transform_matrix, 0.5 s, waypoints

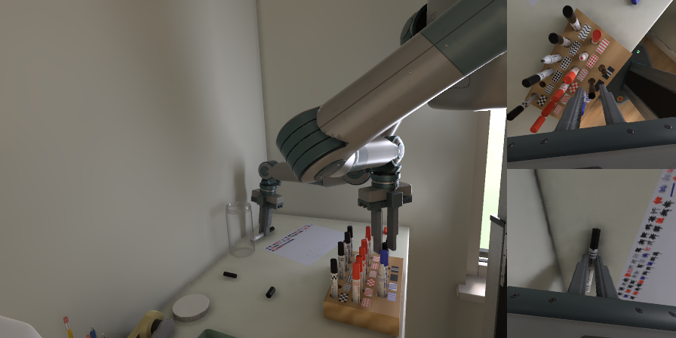R 597 -426 19, 16 1 -99, -81 57 -12, 15. L 240 -43 134, 0 1 -100, -92 -39 0, 33. Base. Camera 476 742 530, 12 -97 -21, -99 -11 -8
right matrix: -0.560 -0.814 0.156 0.597 -0.822 0.569 0.014 -0.426 -0.100 -0.120 -0.988 0.019; gripper: 0.015
left matrix: 0.391 -0.920 -0.004 0.240 -0.920 -0.391 0.008 -0.043 -0.009 0.001 -1.000 0.134; gripper: 0.033
base: 0.000 0.000 0.000

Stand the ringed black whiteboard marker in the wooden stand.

right matrix: -0.206 -0.944 0.259 0.564 -0.973 0.169 -0.158 -0.361 0.105 -0.284 -0.953 0.096; gripper: 0.009
left matrix: 0.326 -0.941 -0.091 0.297 -0.945 -0.321 -0.060 -0.041 0.027 0.106 -0.994 0.199
